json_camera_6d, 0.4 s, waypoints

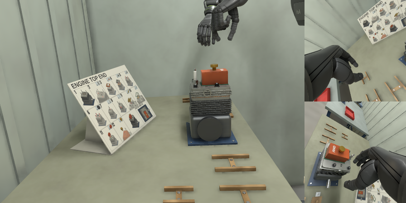R 241 -244 1107, 7 96 27, -55 27 -79, 50, tips 13 8 105, 17 71 105, 3 71 105, -11 71 102, -23 72 92. L 196 -176 731, 8 96 28, 99 -5 -11, 9, tips 13 -24 104, 13 -55 105, 5 -37 62, -8 -34 56, -18 -33 50. Base. Camera 1184, -8 -96 -27
{"right": {"position": [0.241, -0.244, 1.107], "rotation": [0.835, 0.088, -0.543, -0.545, 0.267, -0.795], "gripper": 0.050, "thumb": [0.013, 0.008, 0.105], "index": [0.017, 0.071, 0.105], "middle": [0.003, 0.071, 0.105], "ring": [-0.011, 0.071, 0.102], "little": [-0.023, 0.072, 0.092]}, "left": {"position": [0.196, -0.176, 0.731], "rotation": [0.089, -0.283, 0.955, 0.993, -0.048, -0.107], "gripper": 0.009, "thumb": [0.013, -0.024, 0.104], "index": [0.013, -0.055, 0.105], "middle": [0.005, -0.037, 0.062], "ring": [-0.008, -0.034, 0.056], "little": [-0.018, -0.033, 0.050]}, "base": [0.000, 0.000, 0.000]}

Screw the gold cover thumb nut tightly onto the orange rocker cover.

{"right": {"position": [0.242, -0.247, 1.112], "rotation": [0.834, 0.083, -0.546, -0.546, 0.272, -0.792], "gripper": 0.050, "thumb": [0.013, 0.008, 0.105], "index": [0.017, 0.071, 0.105], "middle": [0.004, 0.071, 0.105], "ring": [-0.011, 0.071, 0.102], "little": [-0.023, 0.072, 0.092]}, "left": {"position": [0.196, -0.176, 0.730], "rotation": [0.089, -0.283, 0.955, 0.993, -0.048, -0.107], "gripper": 0.009, "thumb": [0.013, -0.024, 0.104], "index": [0.013, -0.054, 0.105], "middle": [0.005, -0.037, 0.062], "ring": [-0.008, -0.034, 0.056], "little": [-0.018, -0.033, 0.050]}, "base": [0.000, 0.000, 0.000]}
